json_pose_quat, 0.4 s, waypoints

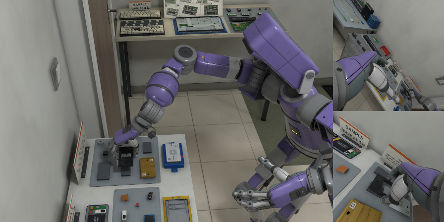R 673 -259 64, 1 0 -100, 88 -48 1, 51, tips 15 13 124, 23 79 125, 6 79 125, -10 43 56. L 547 233 342, 18 -93 -31, -91 -28 31, 96, tips 15 12 123, 21 -106 124, 4 -106 125, -13 -107 122. Base. Camera 1032 613 1029, -41 -66 -63, -85 53 -1
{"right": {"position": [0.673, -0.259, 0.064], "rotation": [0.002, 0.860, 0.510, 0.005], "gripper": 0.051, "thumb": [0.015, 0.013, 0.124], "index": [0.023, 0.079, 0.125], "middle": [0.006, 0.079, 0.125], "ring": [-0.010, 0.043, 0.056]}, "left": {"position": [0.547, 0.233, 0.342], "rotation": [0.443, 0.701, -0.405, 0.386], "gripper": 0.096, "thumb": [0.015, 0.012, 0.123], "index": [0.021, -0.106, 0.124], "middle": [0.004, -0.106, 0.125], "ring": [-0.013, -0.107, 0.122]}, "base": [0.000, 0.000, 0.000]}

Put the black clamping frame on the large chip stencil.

{"right": {"position": [0.576, -0.230, 0.065], "rotation": [-0.002, 0.859, 0.512, 0.003], "gripper": 0.037, "thumb": [0.017, 0.031, 0.122], "index": [0.023, 0.070, 0.124], "middle": [0.006, 0.069, 0.123]}}
